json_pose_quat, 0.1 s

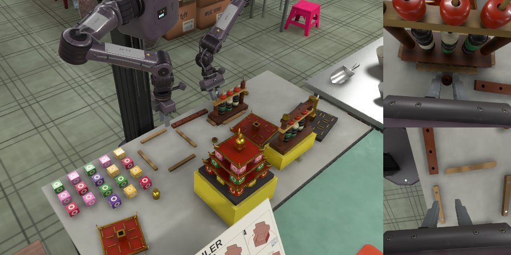R 318 -318 907, -1 0 -100, 91 -41 -1, 31. L 419 -27 850, 47 -18 -87, -35 -94 0, 20. Base. Camera 933 -1152 1812, -37 64 -67, 86 50 0
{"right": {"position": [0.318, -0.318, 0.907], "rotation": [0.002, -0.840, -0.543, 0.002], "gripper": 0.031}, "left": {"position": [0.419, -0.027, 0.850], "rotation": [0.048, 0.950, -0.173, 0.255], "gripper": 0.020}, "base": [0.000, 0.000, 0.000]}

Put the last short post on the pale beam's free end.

{"left": {"position": [0.419, -0.027, 0.855], "gripper": 0.000}}
